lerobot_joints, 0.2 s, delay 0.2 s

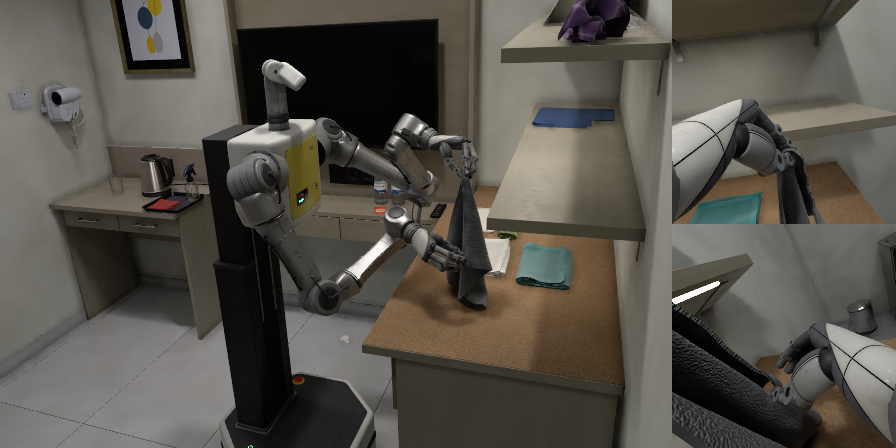R joints 22 -2 -51 98 -58 -100 147, 599 -22 171, 92 12 -38, 13 -99 0, 29, tips 15 28 134, 25 73 135, 6 74 135, -11 75 131. L joints 50 28 -35 137 12 -97 81, 601 44 399, 45 -48 -75, -89 -17 -43, 0, tips 17 -39 135, 26 -53 135, 8 -54 137, -11 -51 132. Torso joints 745. Base. Camera 884 -1544 887, -37 86 -36, 93 37 -7
{"right_j1.pos": 22.2, "right_j2.pos": -1.7, "right_j3.pos": -51.5, "right_j4.pos": 98.3, "right_j5.pos": -57.6, "right_j6.pos": -100.3, "right_j7.pos": 146.9, "right_grip.pos": 28, "right_thumb_x.pos": 14.8, "right_thumb_y.pos": 27.9, "right_thumb_z.pos": 133.9, "right_index_x.pos": 24.7, "right_index_y.pos": 73.5, "right_index_z.pos": 135.1, "right_middle_x.pos": 6.3, "right_middle_y.pos": 73.5, "right_middle_z.pos": 135.2, "right_ring_x.pos": -11.3, "right_ring_y.pos": 74.6, "right_ring_z.pos": 131.3, "left_j1.pos": 49.5, "left_j2.pos": 27.7, "left_j3.pos": -34.5, "left_j4.pos": 136.9, "left_j5.pos": 11.7, "left_j6.pos": -97.4, "left_j7.pos": 80.9, "left_grip.pos": 0, "left_thumb_x.pos": 16.6, "left_thumb_y.pos": -39.2, "left_thumb_z.pos": 135.0, "left_index_x.pos": 26.0, "left_index_y.pos": -52.8, "left_index_z.pos": 135.3, "left_middle_x.pos": 8.3, "left_middle_y.pos": -54.4, "left_middle_z.pos": 136.7, "left_ring_x.pos": -11.3, "left_ring_y.pos": -51.5, "left_ring_z.pos": 131.5, "t1.pos": 745.5, "forward.pos": 0.0, "left.pos": 0.0, "turn_left.pos": 0.0}

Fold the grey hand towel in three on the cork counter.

{"right_j1.pos": 22.7, "right_j2.pos": -1.7, "right_j3.pos": -50.8, "right_j4.pos": 97.7, "right_j5.pos": -57.2, "right_j6.pos": -99.7, "right_j7.pos": 147.0, "right_grip.pos": 29, "right_thumb_x.pos": 15.0, "right_thumb_y.pos": 27.8, "right_thumb_z.pos": 133.9, "right_index_x.pos": 24.8, "right_index_y.pos": 74.1, "right_index_z.pos": 135.2, "right_middle_x.pos": 6.3, "right_middle_y.pos": 73.5, "right_middle_z.pos": 135.3, "right_ring_x.pos": -11.3, "right_ring_y.pos": 74.2, "right_ring_z.pos": 131.3, "left_j1.pos": 49.5, "left_j2.pos": 27.7, "left_j3.pos": -34.5, "left_j4.pos": 136.9, "left_j5.pos": 11.7, "left_j6.pos": -97.4, "left_j7.pos": 80.9, "left_grip.pos": 0, "left_thumb_x.pos": 21.5, "left_thumb_y.pos": -74.6, "left_thumb_z.pos": 118.1, "left_index_x.pos": 19.5, "left_index_y.pos": -34.3, "left_index_z.pos": 126.6, "left_middle_x.pos": 5.3, "left_middle_y.pos": -41.2, "left_middle_z.pos": 129.7, "left_ring_x.pos": -11.3, "left_ring_y.pos": -51.7, "left_ring_z.pos": 131.5, "t1.pos": 745.5, "forward.pos": 0.0, "left.pos": -0.1, "turn_left.pos": 0.0}
